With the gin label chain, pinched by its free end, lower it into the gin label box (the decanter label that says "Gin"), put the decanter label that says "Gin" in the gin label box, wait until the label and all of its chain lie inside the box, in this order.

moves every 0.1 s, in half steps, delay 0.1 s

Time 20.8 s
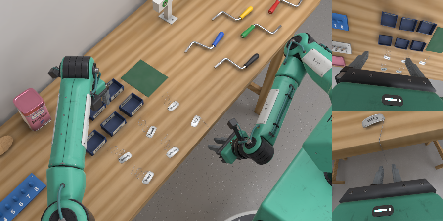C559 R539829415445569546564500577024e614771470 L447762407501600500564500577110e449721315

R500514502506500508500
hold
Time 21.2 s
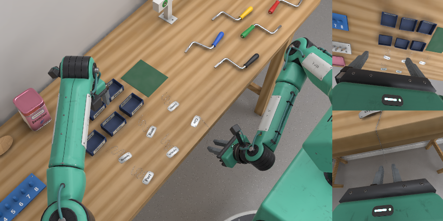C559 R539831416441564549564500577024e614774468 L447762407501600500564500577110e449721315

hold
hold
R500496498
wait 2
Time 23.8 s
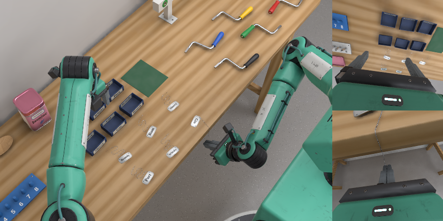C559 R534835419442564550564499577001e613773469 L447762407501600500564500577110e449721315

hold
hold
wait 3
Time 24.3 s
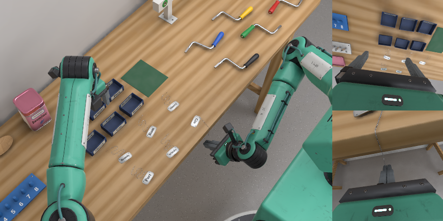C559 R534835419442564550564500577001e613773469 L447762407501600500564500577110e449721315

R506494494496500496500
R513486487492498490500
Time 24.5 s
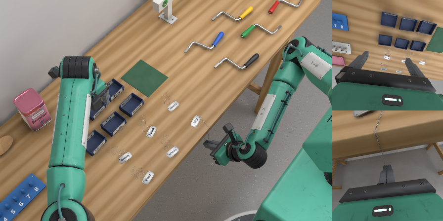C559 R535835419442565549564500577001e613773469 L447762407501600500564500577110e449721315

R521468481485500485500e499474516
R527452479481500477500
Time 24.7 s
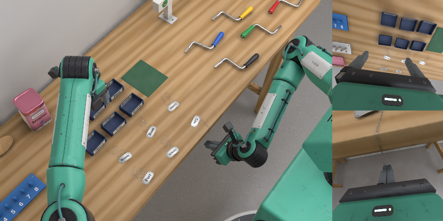C559 R536833418444568547564500577001e613772469 L447762407501600500564500577110e449721315

R523434481479500473500
R515422487477500473500e491448522
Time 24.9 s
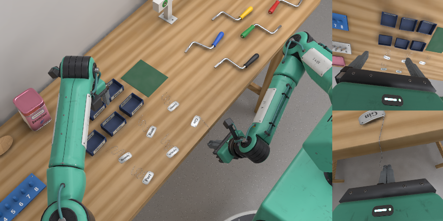C559 R539827415451577541564500577001e613767472 L447762407501600500564500577110e449721315

R510414492477500473500e485440523
R506412494477500471500e485438523
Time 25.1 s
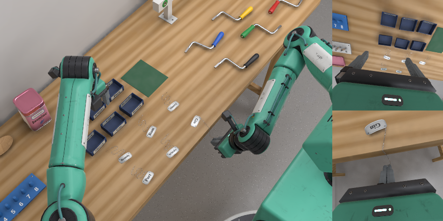C559 R540818414459585533564500577000e611760475 L447762407501600500564500577110e449721315

R498412500477500471500e485436521
R490410506477500471500e485436519
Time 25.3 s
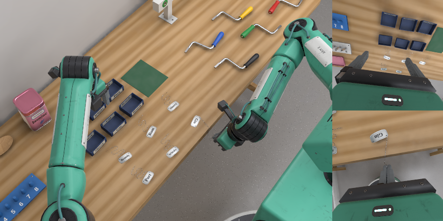C559 R541811414466590528564500577000e610757476 L447762407501600500564500577110e449721315

R477412519477502473500e485438515
R463410530477502473500e481440511
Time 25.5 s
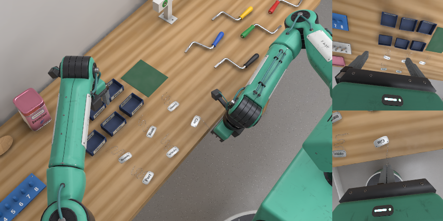C559 R539799415479596518564500577000e608747479 L447762407501600500564500577110e449721315

R456408534477500473500e474444507
R456406532479500477500e470450503
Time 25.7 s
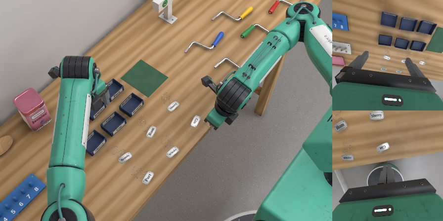C559 R535789419489599510564500577000e606740480 L447762407501600500564500577110e449721315

R465406526485500483500e468452500
R477408519494500490500
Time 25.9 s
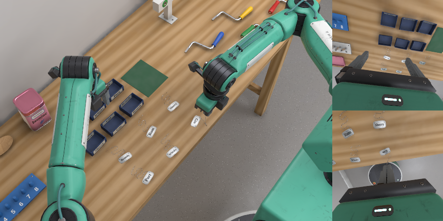C559 R531782422495600504564500577000e604738480 L447763407501600500564500577110e449721315

R489408511498500496500e482438501
R496410502e490424502 L500498494
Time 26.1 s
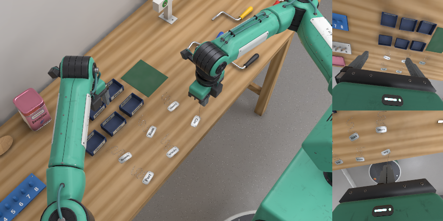C559 R528769424500600500564500577000e601729480 L447763407501600500564500577110e449721315

R494412498e490426498 L491498486
R488418497e488426495 L483498477
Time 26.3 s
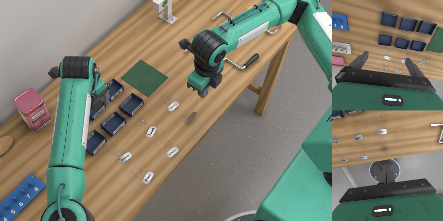C559 R527762425500600500564500577000e600724480 L446763407501600500564500577110e449721314

R476434497500500500500e480442491 L472500463
R468454496 L464498454
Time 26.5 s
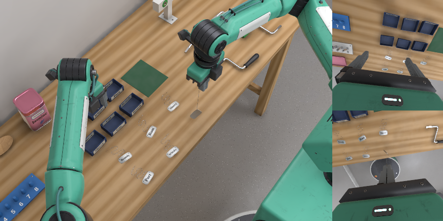C559 R525751425500600500564500577000e598713479 L444762404501600500564500577110e448721310

R456474496 L457498448
R448488497 L457500448
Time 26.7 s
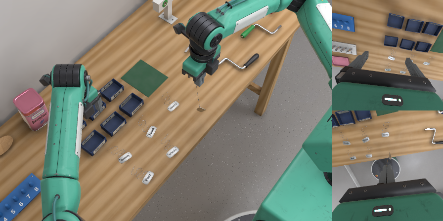C559 R522748424500600500564500577000e596712478 L441762400501600500564500577110e447721308

R436496497 L457500446
R428498498 L459498446
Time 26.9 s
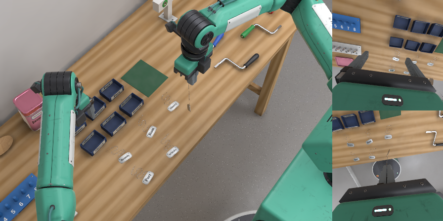C559 R516747424500600500564500577000e591711477 L436763394501600500564499577110e446721302

R420498496 L462496452
R414498496 L468498460
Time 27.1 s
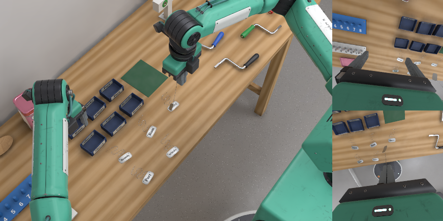C559 R508746424500600500564500577000e585711474 L431763388501600500564499577110e446722297

R412500496 L479498471
R412500496e432492457 L487498481
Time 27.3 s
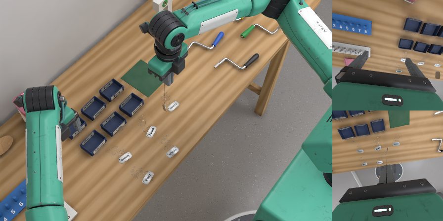C559 R499746423501600500564499577000e577710470 L427763384501600500564499577110e445722293

R412500496
R414498498500500502500
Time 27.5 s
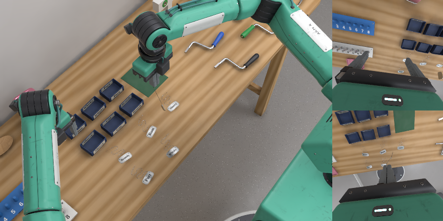C559 R489746423501600500564499577000e570709466 L425763382501600500564499577110e445722292

R420500498
R426500498 L502498500
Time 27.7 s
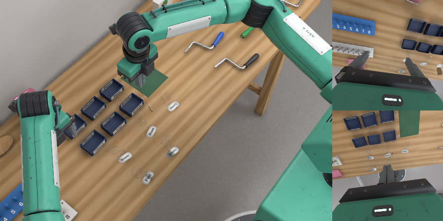C559 R477746422501600500564500577000e560709458 L425763381501600500564499577110e445722291

R436498497
R448498499
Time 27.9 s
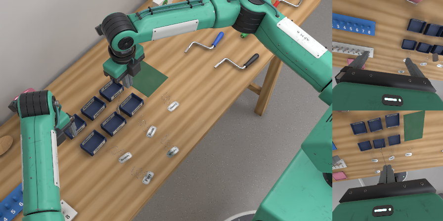C559 R471747422501600500564500577000e557709455 L425763381501600500564499577110e445722291

R460498500 L504496500
R470498501
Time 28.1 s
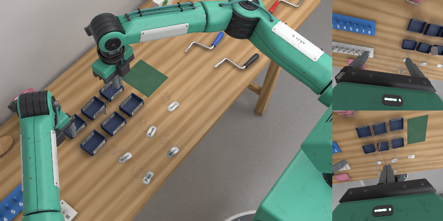C559 R464746421501600500564499577000e552708450 L425763381501600500564499577110e445722291

R480498501
R488498499
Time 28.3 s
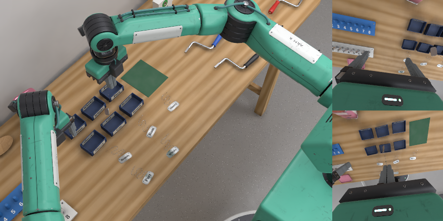C559 R461746422500600500564500577000e550708447 L425763381501600500564499577110e445722291

R496498500
hold
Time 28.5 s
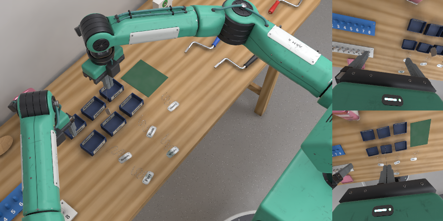C559 R459746421500600500564500577000e548708445 L425763381501600500564499577110e445722291

hold
hold
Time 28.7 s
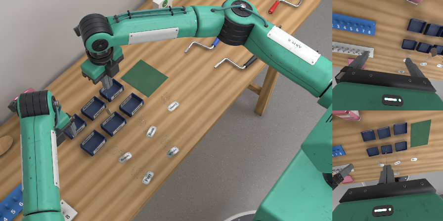C559 R459746421500600500564500577000e548708445 L425763381501600500564499577110e445722291

hold
L504496500
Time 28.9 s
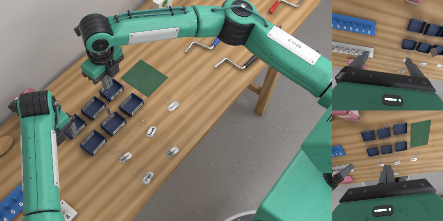C559 R459746421500600500564500577000e548708445 L425763381501600500564499577110e445722291

R506498500 L506496500
hold
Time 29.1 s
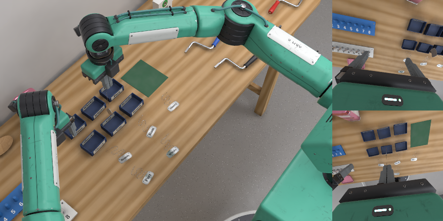C559 R459747421500600500564500577000e548708445 L425763381501600500564499577110e445722291

hold
hold
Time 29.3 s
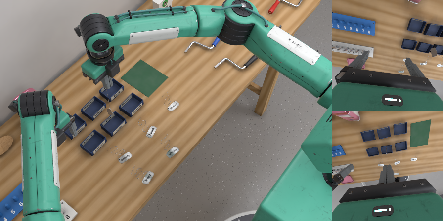C559 R459746421500600501564500577000e548708446 L426762381501600500564499577110e445722291

hold
hold
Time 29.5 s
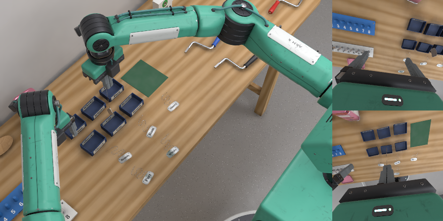C559 R459747421500600500564500577000e548708446 L425762381501600500564499577110e445722291

hold
hold
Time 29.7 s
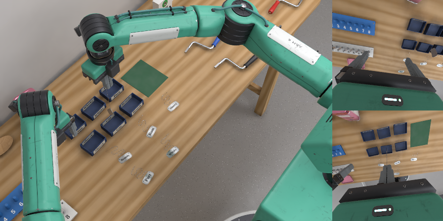C559 R459747421500600500564500577000e548708446 L425762381501600500564499577110e445722291

hold
hold
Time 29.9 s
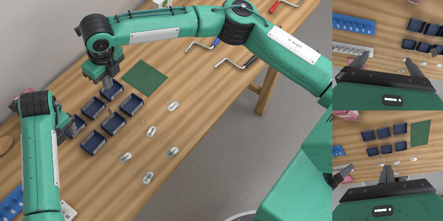C559 R459747421500600500564500577000e548708446 L425762381501600500564499577110e445722291

hold
hold
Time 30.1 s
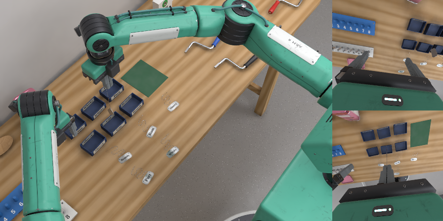C559 R459747421500600500564500577000e548708446 L425762381501600500564499577110e445722291

hold
hold
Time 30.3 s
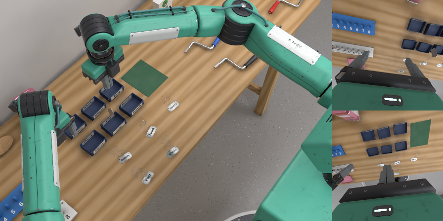C559 R459747421500600500564500577000e548708446 L425762381501600500564499577110e445722291

hold
hold
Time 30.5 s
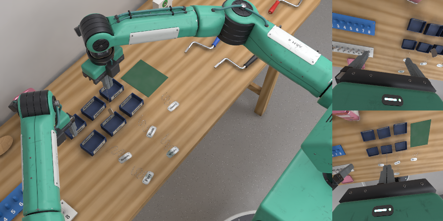C559 R459747421500600500564500577000e548708446 L425762381501600500564499577110e445722291

hold
hold
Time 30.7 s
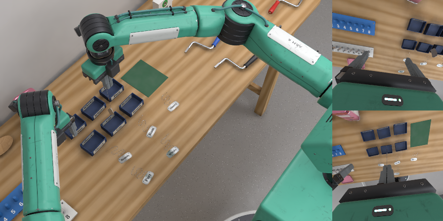C559 R459747421500600500564500577000e548708446 L425762381501600500564499577110e445722291

hold
hold
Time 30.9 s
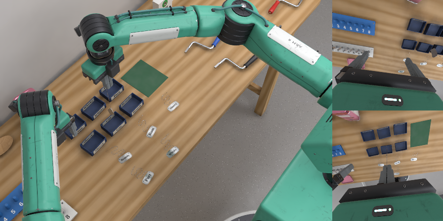C559 R459747421500600500564500577000e548708446 L425762381501600500564499577110e445722291

hold
hold
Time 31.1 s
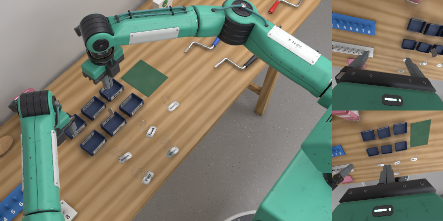C559 R459747421500600500564500577000e548708446 L425762381501600500564499577110e445722291

hold
hold
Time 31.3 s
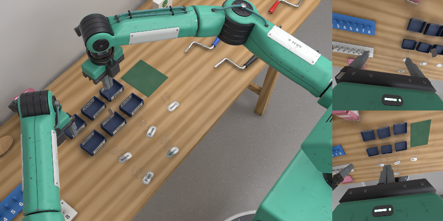C559 R459747421500600500564500577000e548708446 L425762381501600500564499577110e445722291

hold
hold
